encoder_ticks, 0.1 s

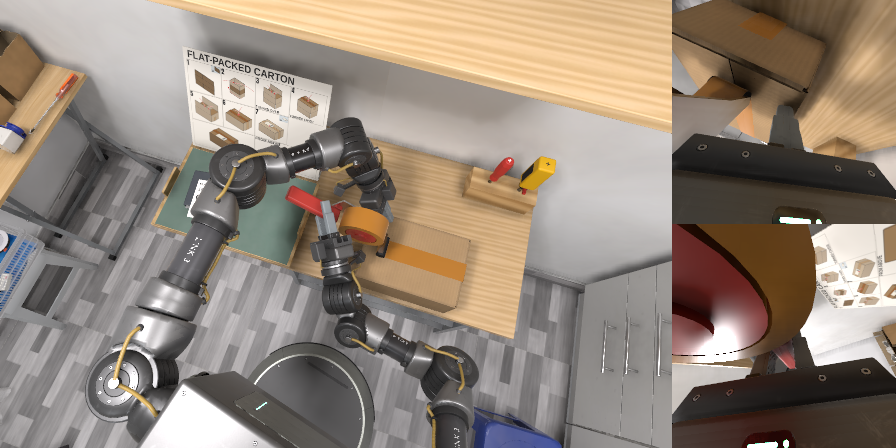R joints 48 -1 -95 95 52 -22 -36, 515 202 261, 69 66 30, -11 51 -85, 22. L joints 88 16 -97 60 -63 30 66, 624 69 130, -12 -55 -83, 94 21 -27, 0. Torso joints 757. Base. Camera 256 17 1046, 29 17 -94, 51 -86 1
2594,2034,972,3131,2644,1796,1638,22,3044,2231,949,2726,1334,2390,2804,0,757,0,0,2048

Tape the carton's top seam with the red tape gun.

2583,1971,974,3061,2643,1806,1643,0,3038,2223,940,2711,1335,2392,2798,0,756,0,0,2048
